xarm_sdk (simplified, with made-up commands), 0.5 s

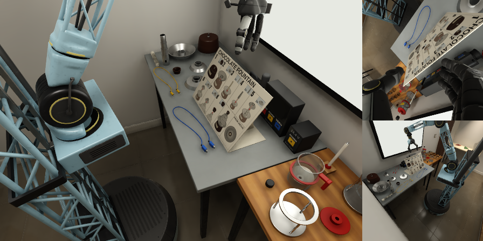R 716 -66 1166, -27 -14 -95, 84 45 -31, 91, tips 0 -60 177, 30 54 178, 0 54 178, -30 54 178. Base. Camera 119 -599 1562, 33 61 -72, 84 -54 -6
arm.set_servo_cartesian([716.2, -65.9, 1165.7, -162.2, -0.2, 118.5])
arm.set_gripper_position(506)
arm.move_thumb(0.0, -60.1, 176.5)
arm.move_index(30.3, 53.8, 178.0)
arm.move_middle(0.0, 54.0, 178.0)
arm.move_ring(-30.3, 54.0, 178.0)
base.move(0.0, 0.0, 0.0)

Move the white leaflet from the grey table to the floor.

arm.set_servo_cartesian([742.4, -76.7, 1150.8, -155.8, -0.6, 96.8])
arm.set_gripper_position(498)
arm.move_thumb(0.0, -57.4, 175.7)
arm.move_index(30.3, 55.3, 178.0)
arm.move_middle(0.0, 55.6, 178.0)
arm.move_ring(-30.3, 55.6, 178.0)
base.move(0.2, 0.0, 0.0)
